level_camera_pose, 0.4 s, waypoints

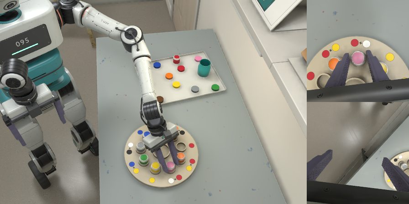R -352 809 539, 0 100 0, 79 0 62, 128. L 75 1070 548, 29 88 -37, -79 0 -61, 43. Camera 1123, 0 78 63, 100 -1 0
R412702385500600500579500562128 L519767387529588463421500439043

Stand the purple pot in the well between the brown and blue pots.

L518759388528588463421500439043
